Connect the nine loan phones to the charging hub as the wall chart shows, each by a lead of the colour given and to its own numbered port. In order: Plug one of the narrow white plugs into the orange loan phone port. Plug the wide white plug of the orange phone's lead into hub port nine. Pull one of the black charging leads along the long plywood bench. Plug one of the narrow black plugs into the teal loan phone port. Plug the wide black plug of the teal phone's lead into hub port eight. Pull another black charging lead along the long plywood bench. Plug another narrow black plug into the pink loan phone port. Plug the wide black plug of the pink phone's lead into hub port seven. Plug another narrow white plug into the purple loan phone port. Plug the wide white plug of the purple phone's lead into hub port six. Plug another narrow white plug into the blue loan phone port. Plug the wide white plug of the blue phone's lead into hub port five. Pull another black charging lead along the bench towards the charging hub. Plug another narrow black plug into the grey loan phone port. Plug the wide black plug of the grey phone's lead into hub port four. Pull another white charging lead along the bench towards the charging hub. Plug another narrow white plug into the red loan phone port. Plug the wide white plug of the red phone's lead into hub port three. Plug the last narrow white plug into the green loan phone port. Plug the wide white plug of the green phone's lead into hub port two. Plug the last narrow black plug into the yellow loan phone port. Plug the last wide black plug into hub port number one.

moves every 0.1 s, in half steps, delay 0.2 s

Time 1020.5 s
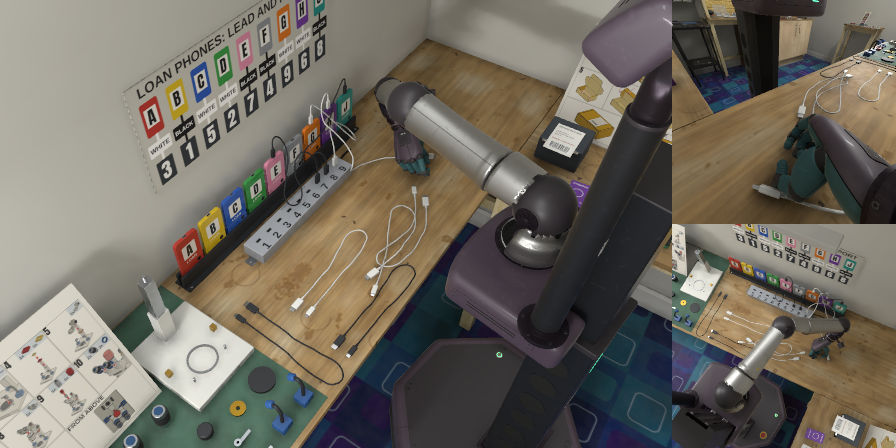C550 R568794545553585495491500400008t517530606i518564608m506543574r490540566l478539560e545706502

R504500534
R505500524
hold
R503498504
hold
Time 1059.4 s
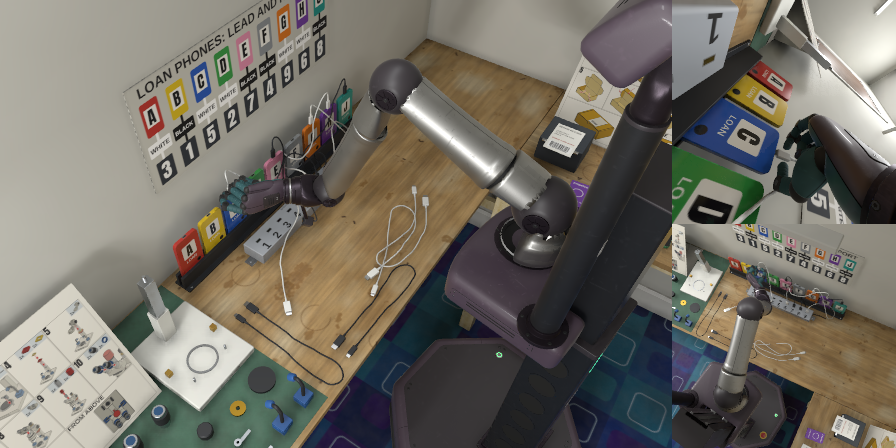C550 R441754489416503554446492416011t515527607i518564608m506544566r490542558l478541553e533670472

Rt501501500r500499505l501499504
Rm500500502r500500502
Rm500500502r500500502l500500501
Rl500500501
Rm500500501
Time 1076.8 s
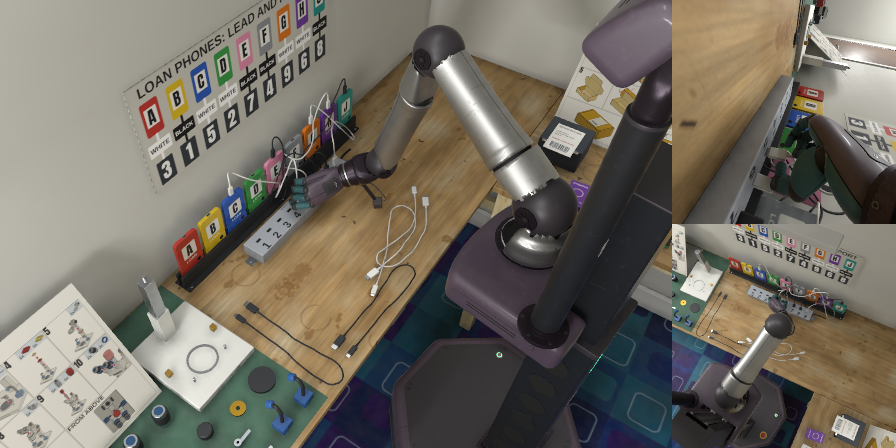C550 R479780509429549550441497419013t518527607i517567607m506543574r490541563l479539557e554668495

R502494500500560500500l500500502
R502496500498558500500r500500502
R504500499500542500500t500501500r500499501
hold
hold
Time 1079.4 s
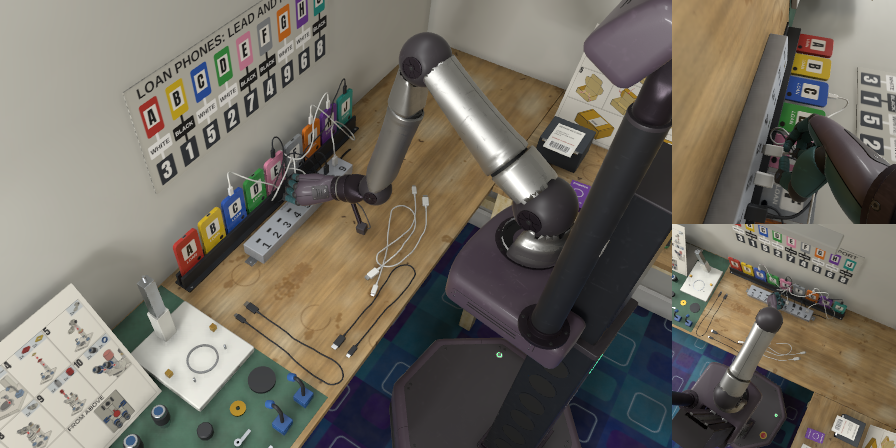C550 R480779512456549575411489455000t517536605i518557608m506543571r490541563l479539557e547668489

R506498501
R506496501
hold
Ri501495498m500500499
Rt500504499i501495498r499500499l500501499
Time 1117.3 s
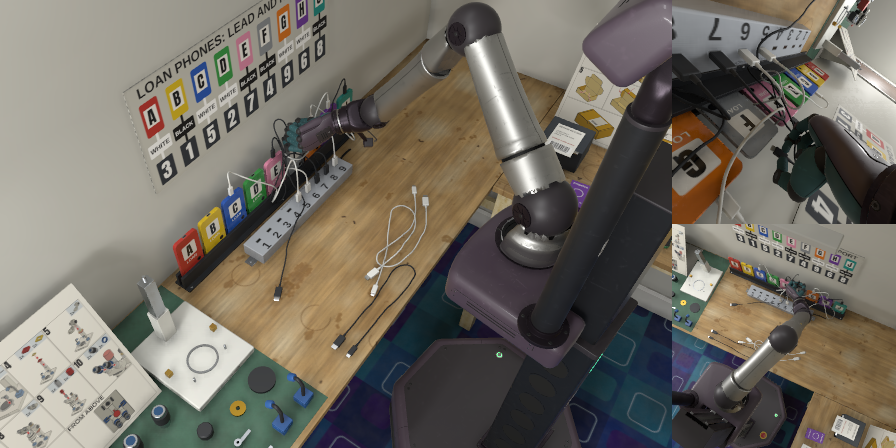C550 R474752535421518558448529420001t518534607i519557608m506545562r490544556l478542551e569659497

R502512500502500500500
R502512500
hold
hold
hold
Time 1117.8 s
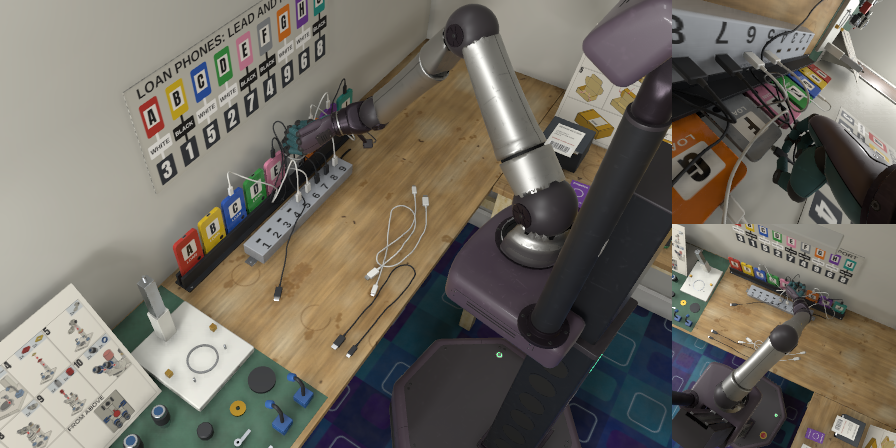C550 R474753535421518558448530420001t518534607i519557608m506545562r490544556l478542551e568660497

R506502497503496516500
R509504496504494530500
R512504498498496541500
R513504502490500543500
R511504504479504541500
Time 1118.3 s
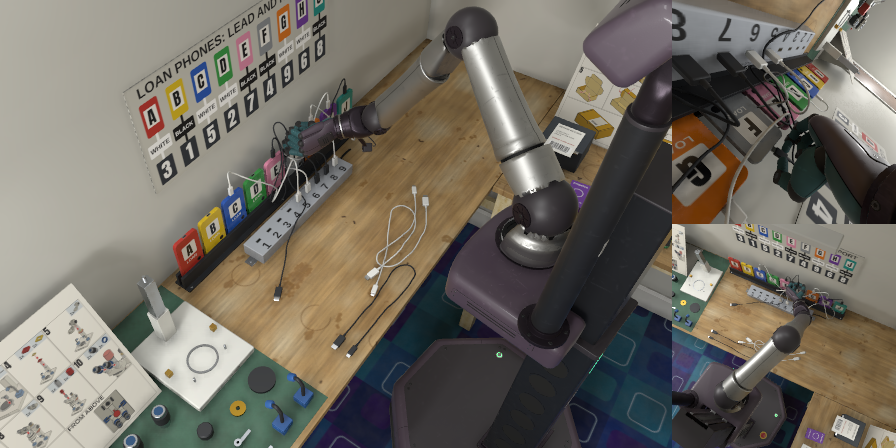C550 R474754535418510557447526419001t518534607i519557608m506545562r490544556l478542551e569662500

R509504504471506538500e526568548
R509506506466498535500t504518490i504482487
R509508506465488531500
R509508506470480524500
R507510505475478517500
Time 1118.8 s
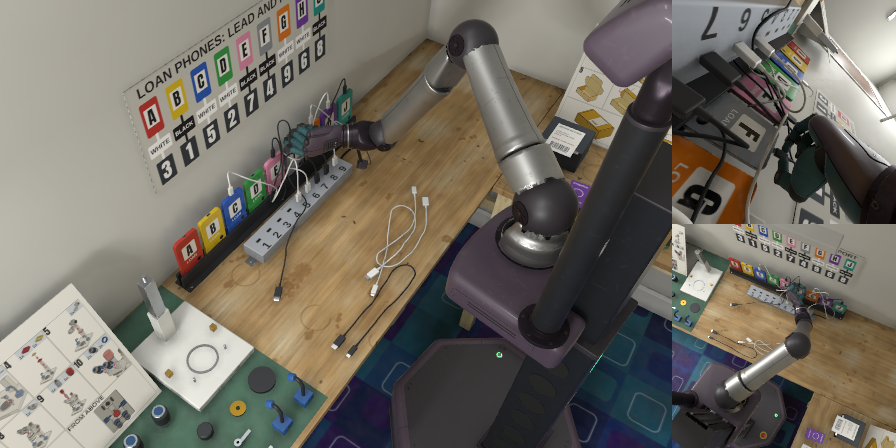C550 R475753536418497557443498418001t517534607i518557609m506545562r490544556l478542551e573674509

R506510501488488510500
R504510497499502504500
R501510494512516498500
R498510492517522493500
R500510492513512493500
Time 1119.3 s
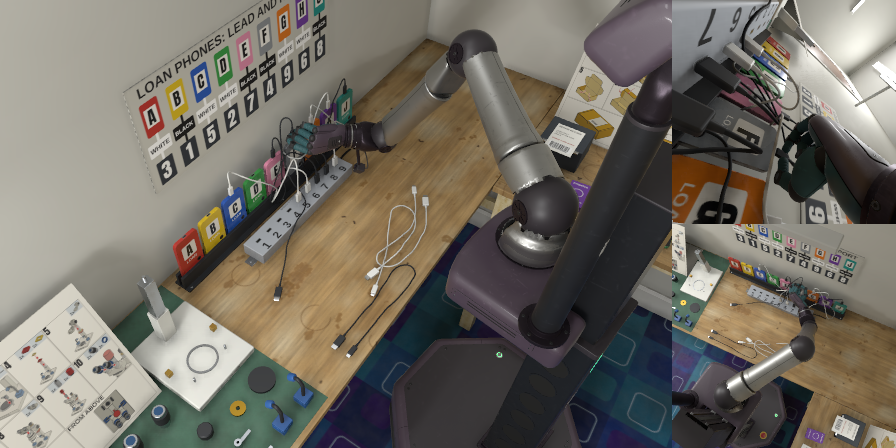C550 R476754537414495551451483415001t517534607i518557609m506545562r490544556l478542551e575682513

R501510496505498495500
R504508497499492496500
hold
R504508499500496498500
hold
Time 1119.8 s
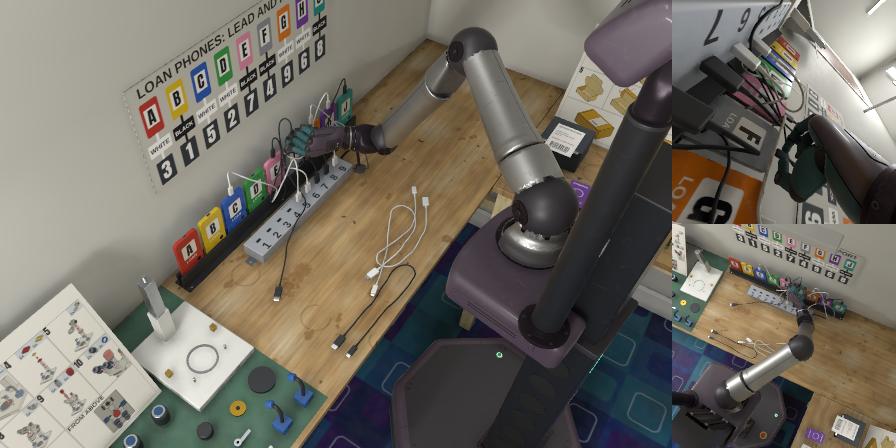C550 R476754536416494554447490416001t516534607i518557609m506545562r490544556l478542551e574680512

hold
R502508498
R502506498t503510496i502490494
R501500496500500500500t500501500i500499500
R501498496t500498500i500502500
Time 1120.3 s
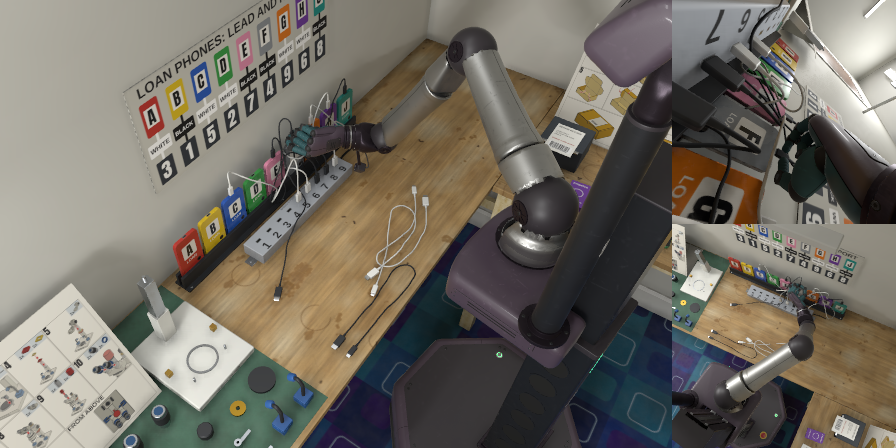C550 R476754536415494553448490415001t516534607i518557609m506545562r490544556l478542551e574680512

R501494496500500502500t500495501i499505500
R500488500497502493500t501493500i499508499m500499503r500499502l500499501
R498480502492504477500m500499506r500498506l500500503
R497474505484506460500t502500499i500503499r500499504l500499504
R495474505480508451500t501502499m500500506r500497504
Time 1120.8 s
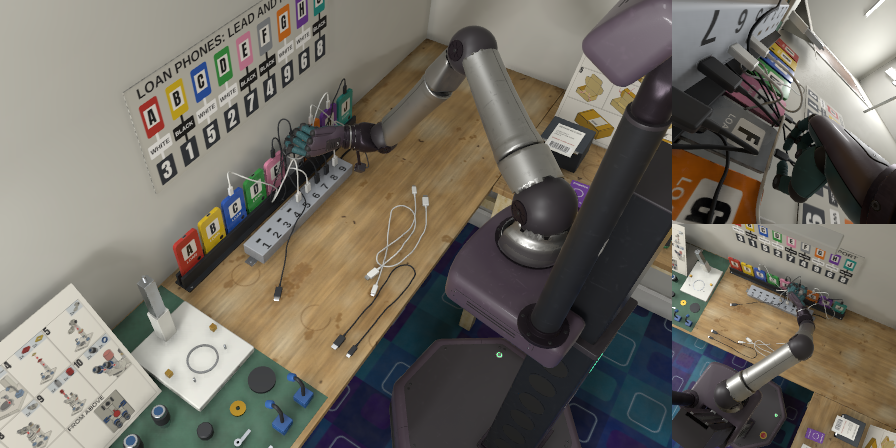C550 R476753536415497553447490415010t516528607i518563608m506544564r490543557l478541552e574679512

R497478507482508457500m500500506r500498504l501498504
R499486504488506472500r500499505
Rm500500503l501499503
hold
Rl500500501
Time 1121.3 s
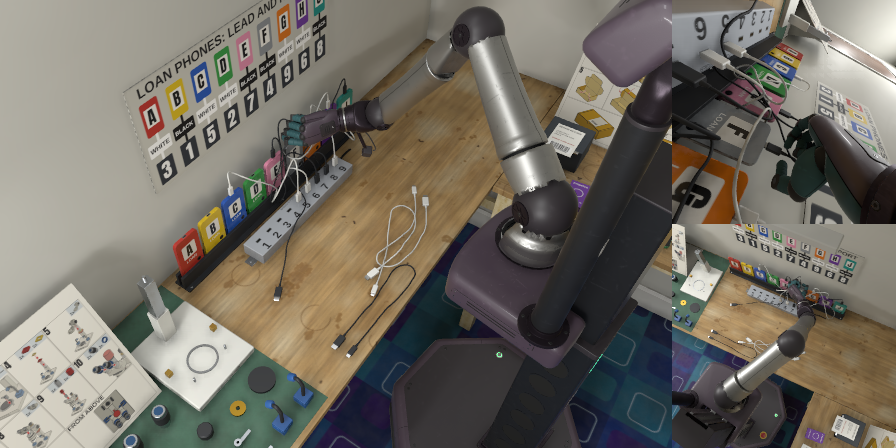C550 R475751537420524555442496419009t517529606i518565608m506544573r490540565l479539558e573664503

R502498498l500500501
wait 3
R502498498
hold
hold
R500498498496500503500t500505500i500495500
R498498500493500505500
R498498500491500506500i500495500
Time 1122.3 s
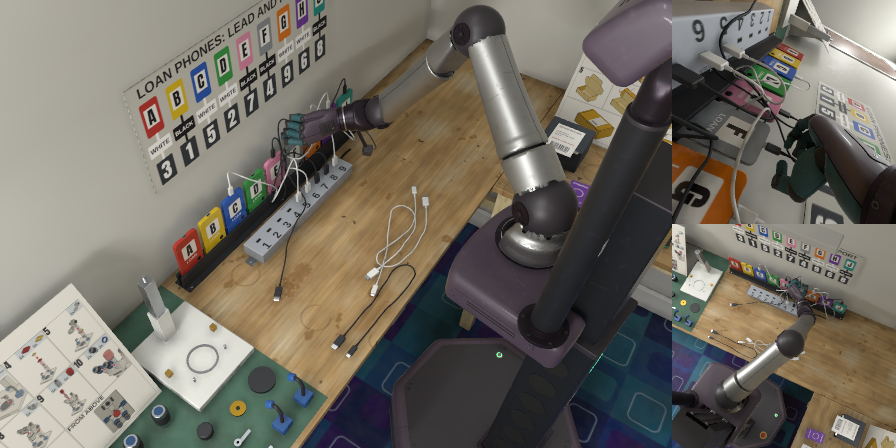C550 R475750537421525556442497419009t517530606i518565608m506544574r490540566l479539560e573663502

R500498500491500506500i500495500
R502498500491500508500t500501500i500495500
R502498500489500508500t500497500i500495500
R504500499489500508500t500496500i501495500
R504500499491500508500t500498500i500497500
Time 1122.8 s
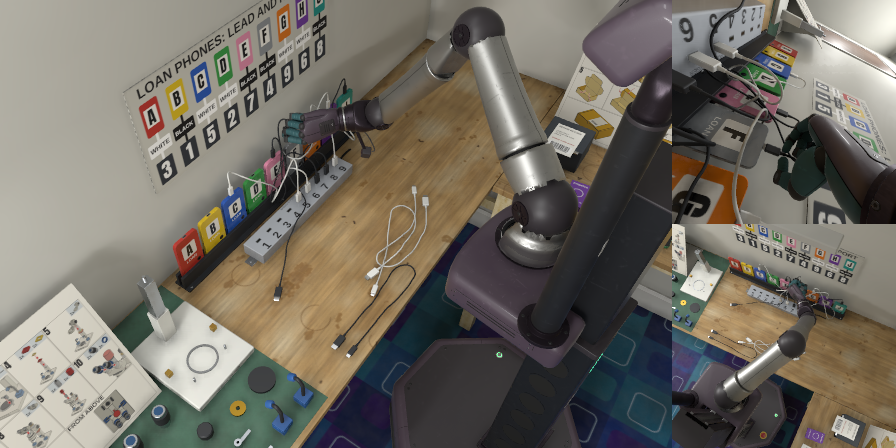C550 R474750537420525554442489419000t517535606i518556608m507544574r490540566l479539560e573664503

R504504499493500505500t500503499i500498498l500500499
R504506501t500504500i500496499l501500500
R504508501t500505500
R504510501t500499501
R502512500i501495499
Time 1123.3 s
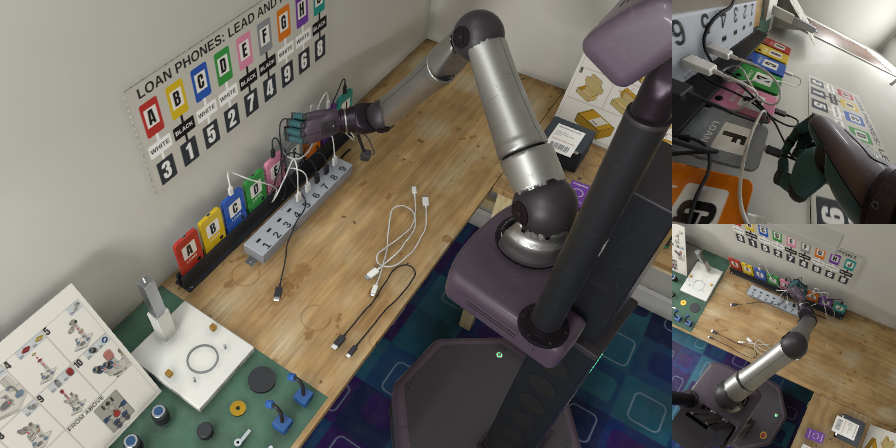C550 R475751537419525553443482420000t517535606i519552608m507544574r490540566l479539559e574667505

R499514496t501503498i501497498
R501516496t501506497i501495496m500500497r500500498l500500498e502514508
R502518498t502509496i501493495r500500497
Rm500500497l500500497
Rt504507497m500500497r500500497
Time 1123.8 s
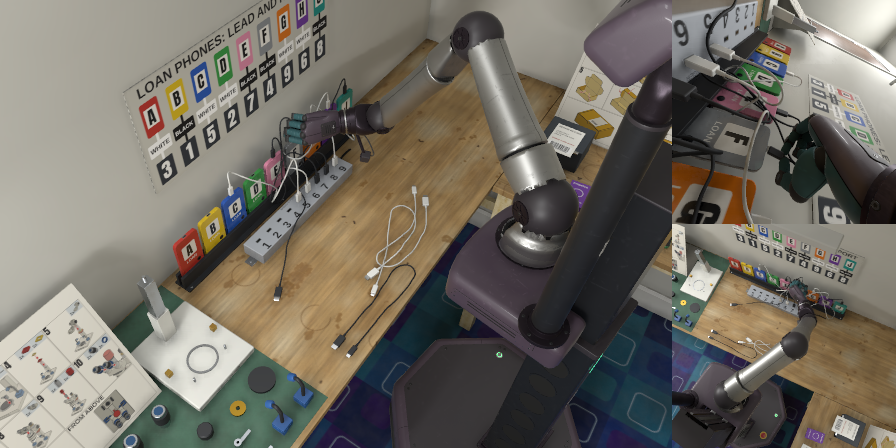C550 R475752537419525553443482420000t514535606i519553608m507544572r490540565l479539558e574668506

R501504496m500500497r500500497l501501498
R503496495m500500497r500500497l501501498
hold
Rm500500497r500500497l500500498
hold
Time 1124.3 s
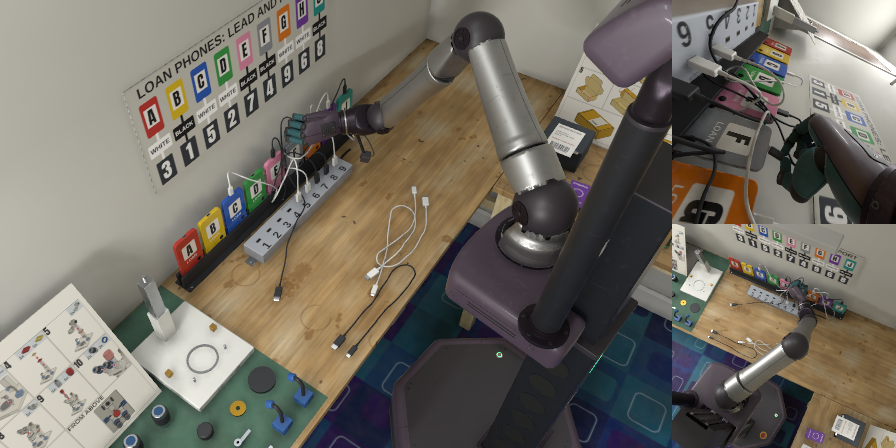C550 R475752537419525553443482420000t514536606i519551608m507544568r490540561l479540555e574668506

R502500498m500500497r500501497l500500498
hold
Rm500501498l500501498
hold
Ri501495497r499501500l500501500
R502500498t503502499i500501499m500499503r500500503l500500503
R502498498t503498501i499508500m500499504r500499504l501498507
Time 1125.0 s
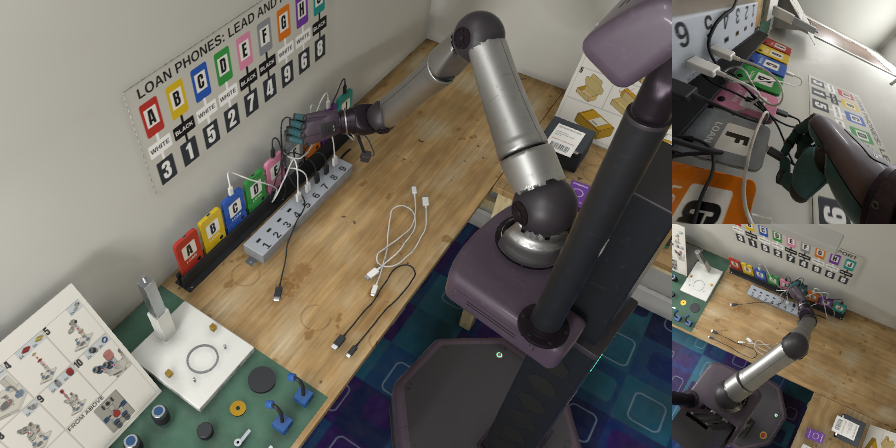C550 R475752537419525553443482420000t515536606i519551607m507545563r490541557l479541551e574668506

Rt503496502i499511500m499499506r500499508l500499504
R502500498t503495502i499510501
Ri499505501l500500502
Rt503498499m500500502r500500502l501499503
Rt503499499m500500502
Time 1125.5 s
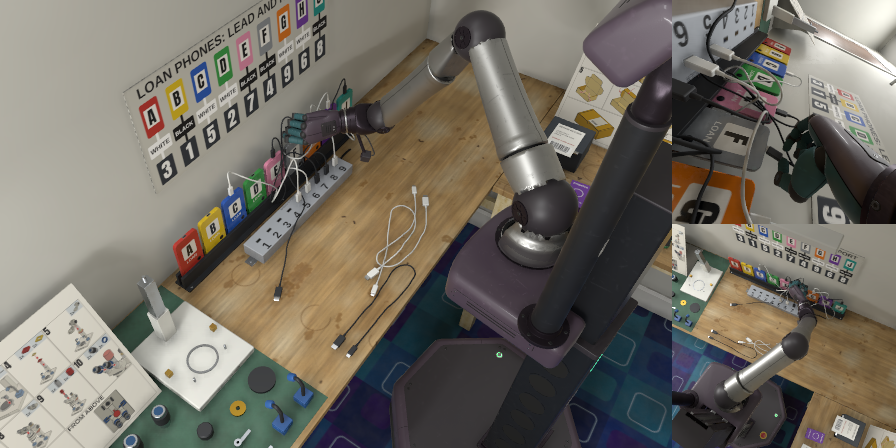C550 R475751537419525553443482420004t516532607i518561608m506544569r490540564l478540556e574668506

Rm500500502
Rm500500502
R502500498m500500502
R502498498t502501500m500500502
R501498496m500500502
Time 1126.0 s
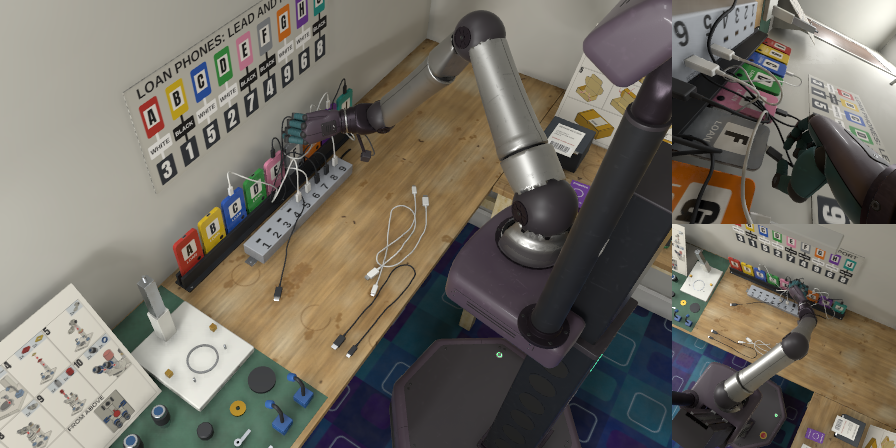C550 R475751537419525553443482420007t517530606i518563608m506543572r490540566l479539559e574668506

Rt502501500
Rt502501500
R502500498
Rt502502500
hold
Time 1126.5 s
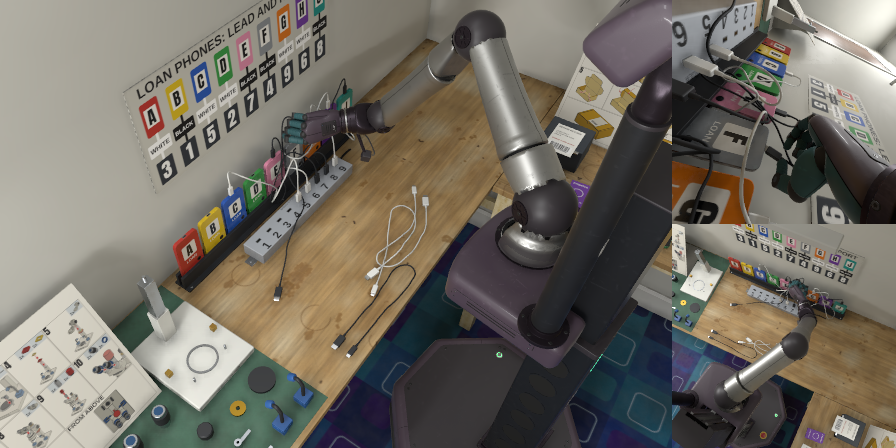C550 R475751537419525553443482420007t518531606i518563608m506543574r490540566l479539559e574667506

hold
R502500498
hold
R502500498502500500500t501504500i500496499
R505498503509500494500t500504500i501494500
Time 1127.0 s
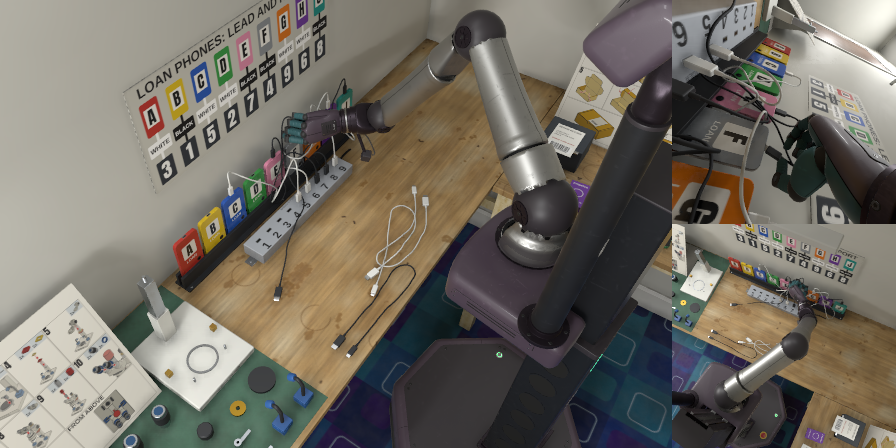C550 R475751537419525553443482420006t518532606i518563608m506543574r490540566l479539559e574667506

R509496513516500489500t500504500
R509494513i501495500
R508494509506500497500t500499500i500494500
R505496503496500503500t500496500
R504500501493500505500t500499499i500498499
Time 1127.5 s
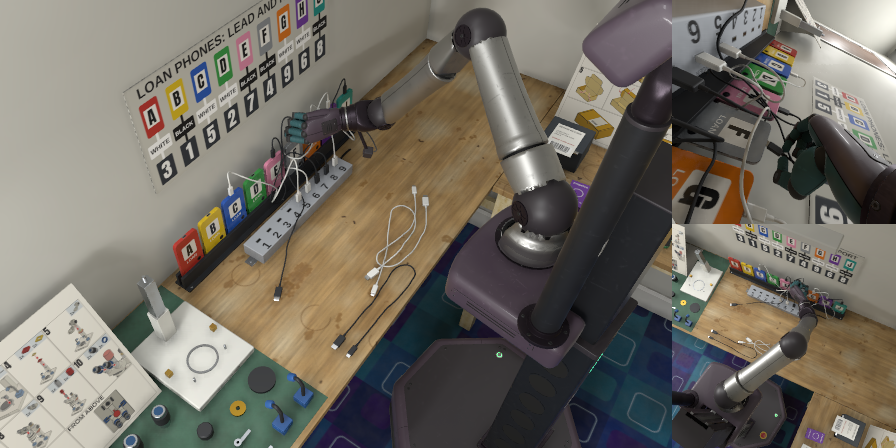C550 R476751539420525554442490419000t518536607i519557608m506543574r490540566l479539559e574665504

R494500489491500508500t500504498i501497497m500500499r500500498l500500499
R485500472491500508500t500508497i501495496m500500497r500500497l500500497
R482502471493500505500i501494497r500500497l501500497
R490508480t501505498m500500497r500500497
R499512494m500500497r500500497l501501497
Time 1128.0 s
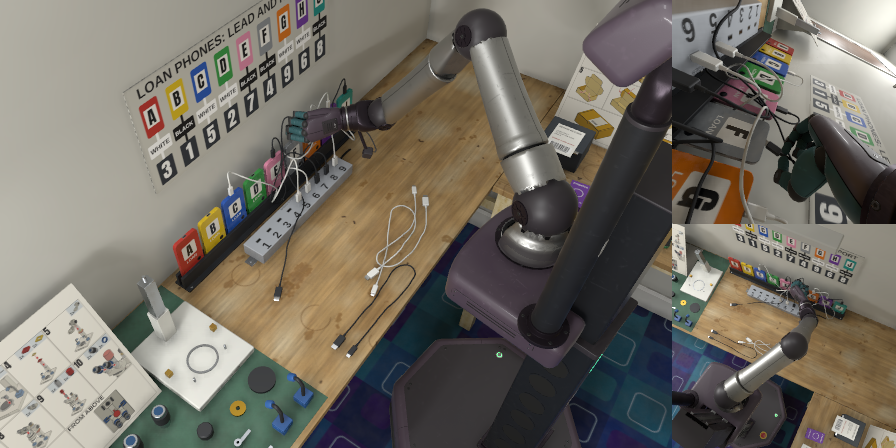C550 R475751538419525553442485420000t517536605i519552607m506543573r490540565l479539558e574666505

R502514500t502504499i501496498m500500497r500500497
R502518502m500500497r500500497l500500498
R502520502t503504499m500500497r500500497l500500498
R504520501m500500497
Ri500495498m500500497r500501498l500501498
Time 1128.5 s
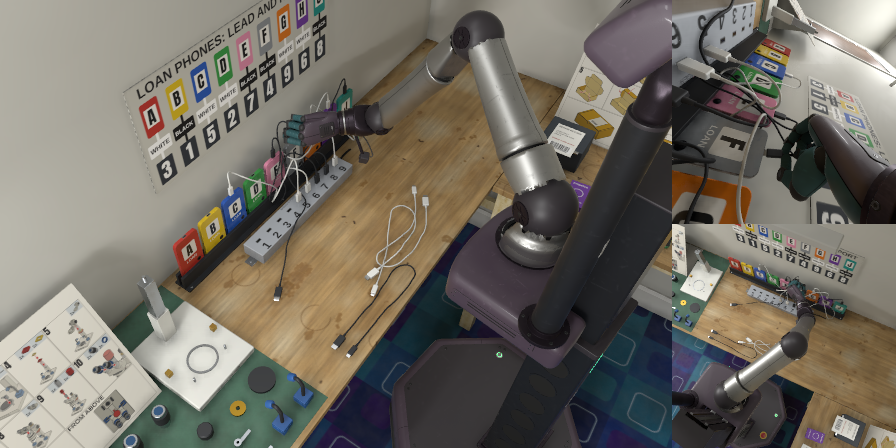C550 R474751536419525553443483420000t515540604i520551606m506543568r490540560l479540554e573668505

R506508501
R506500501
R504498501m500501499r499501499l500501499
hold
Rt503504499i501495497m500501499
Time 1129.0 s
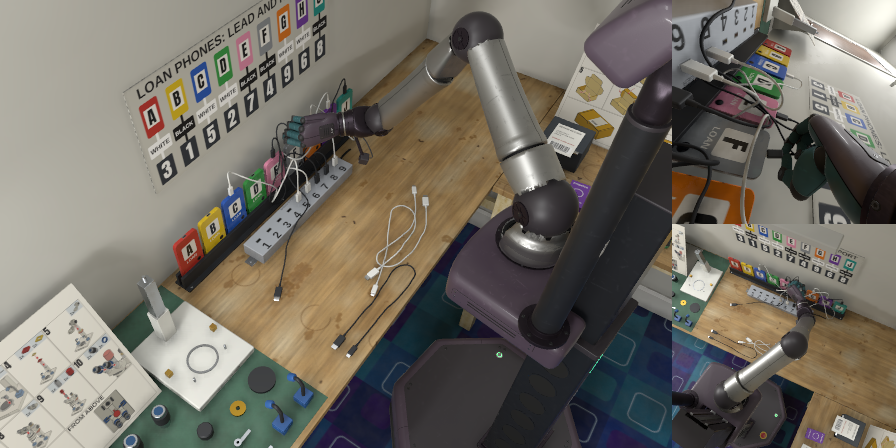C550 R474752536419525553443483420000t514540604i519550607m506543564r491541558l479540552e573668506

Rm500501499r500501499l500501500
hold
Rr500501499
Ri501496498r500501500
R504500499t503500500i500501499m500500503r500499502l500499501
R504498499t502494502i499509501m500497506r500498507l501498505
Rt502491502i498512501m500500508r500499505
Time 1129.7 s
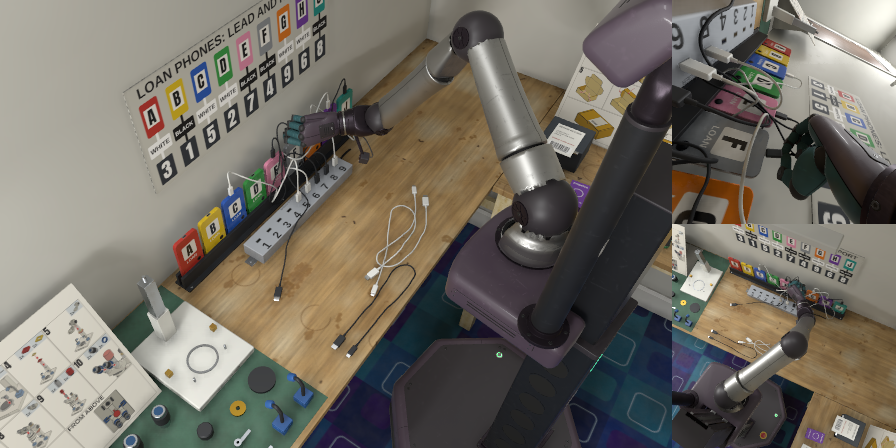C550 R474752536419525553443483420000t515541604i520550607m506545563r490543556l478542551e573668505

Rt502491503i498512501m500500507r500499504l500499504
R502498500t503493502i499506500m500500505r500500502
R502496500t502496501i500501500m500499503r500500502l500500502
Rt500499500m500500502r500500502
Rt499501499r500500502l500500502
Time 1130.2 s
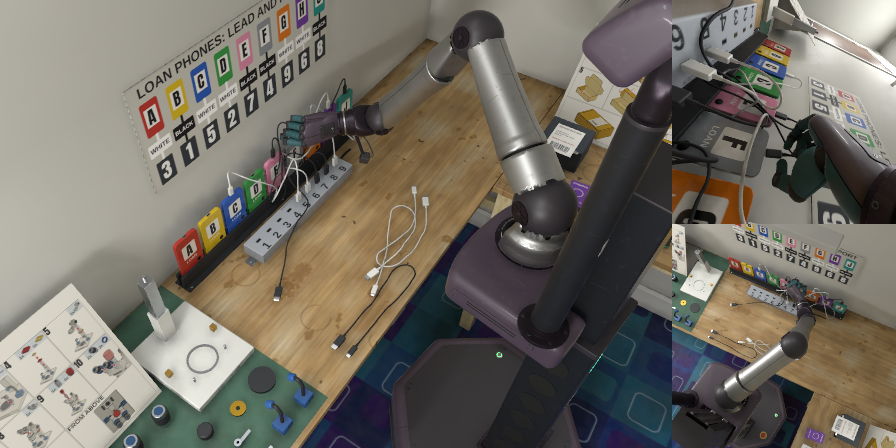C550 R474752536419525553443483420007t518531607i518563607m506543573r490540563l478540556e574667505

Rt499502499r500500502
hold
Rt500501500l501500501
Rt500503500i500497500l501499501
R502498500507500495500t500504500i500495500
R500496500516500489500t500504500
R500496500t500503500i501495500
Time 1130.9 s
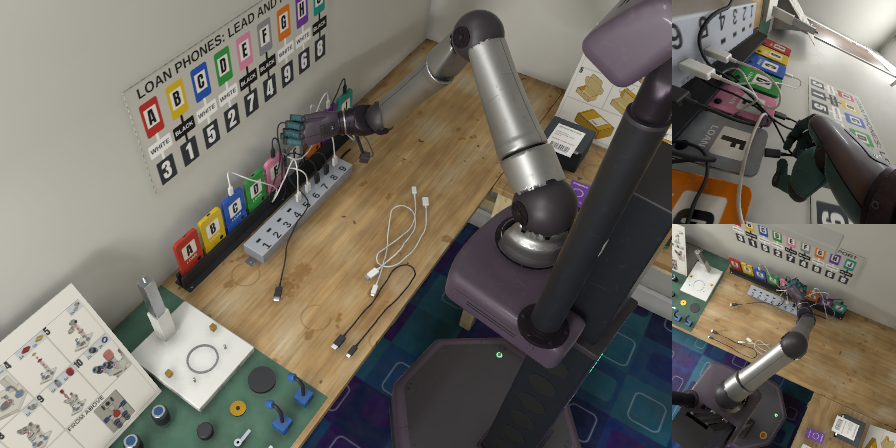C550 R474751536419525553443483420005t518532606i518562608m507544574r490541566l479540559e574667505

R500496500506500497500t500502500i501495500
R502500500496500503500t500502500i501495500
R502500500493500505500t500497500i500495500
R505500503491500506500i500495499
R507500505491500506500i500495499
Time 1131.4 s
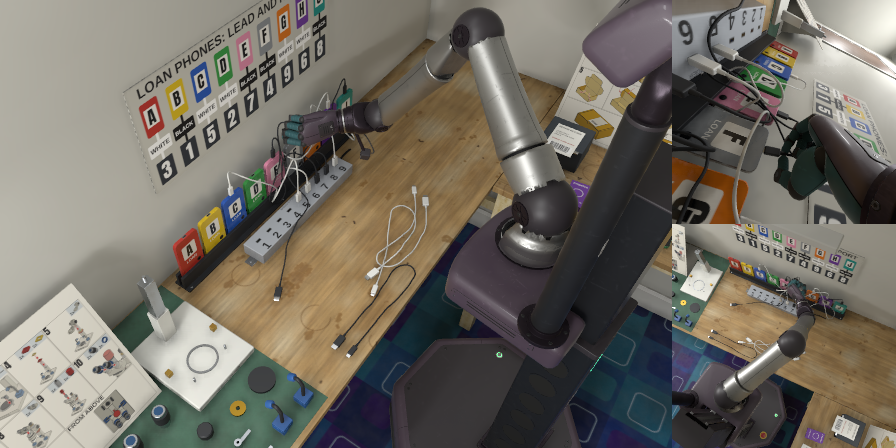C550 R474751536420525554442490419000t518537606i519554608m507544574r490541566l479539560e573665504

R507502505493500505500t500501499i500499499
R504506501t501504498i501498498m500500499r500500499l500500499
R502510500t501504499m500500497r500500497l500500497
R502512500t501504499i501497498
R504514499m500500497r500500497l501501497
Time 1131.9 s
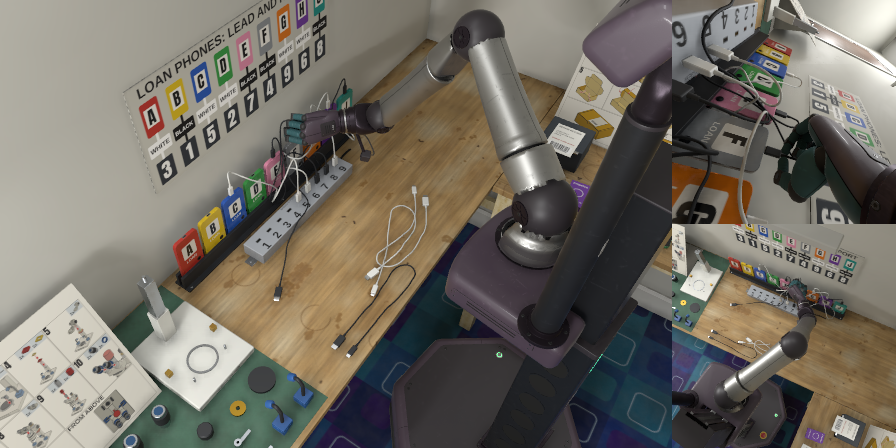C550 R474751537419525553443483420000t517535606i519551607m507544574r490540566l479539559e574667505

R504516497t501504499i500496498m500500497r500500497l501501498
R504516497i500495497m500500497l501501498
Rt502505498i501494497m500500497r500500497l500500498
R502508498m500500497l500500498
R502500498m500500497r500501497l500500498
